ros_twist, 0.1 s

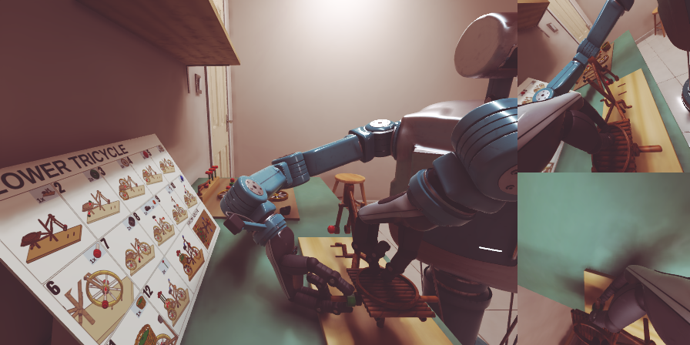R 628 -108 855, -14 99 0, 0 0 -100, 7, tips 17 29 124, 16 58 126, 7 44 65. L 579 -76 892, 0 -1 -100, 29 96 -1, 0, tips 15 -38 124, 16 -56 125, 6 -44 74. Base. Camera 923 10 1121, -69 -67 -25, -69 72 -1

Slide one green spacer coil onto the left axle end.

right_twist: {linear: {x: 0.000, y: 0.000, z: 0.000}, angular: {x: 0.00, y: 0.00, z: 0.00}}
right_gripper: {position: 0.000}
right_thumb: {thumb_x: -0.001, thumb_y: -0.038, thumb_z: 0.009}
right_index: {index_x: -0.005, index_y: 0.032, index_z: 0.011}
right_middle: {middle_x: 0.000, middle_y: 0.000, middle_z: 0.000}
left_twist: {linear: {x: 0.000, y: 0.000, z: 0.000}, angular: {x: 0.00, y: 0.00, z: 0.00}}
left_gripper: {position: 0.001}
left_thumb: {thumb_x: 0.000, thumb_y: 0.000, thumb_z: 0.000}
left_index: {index_x: 0.000, index_y: 0.000, index_z: 0.000}
left_middle: {middle_x: 0.000, middle_y: 0.000, middle_z: 0.000}
cmd_vel: {linear: {x: 0.000, y: 0.000}, angular: {z: 0.00}}
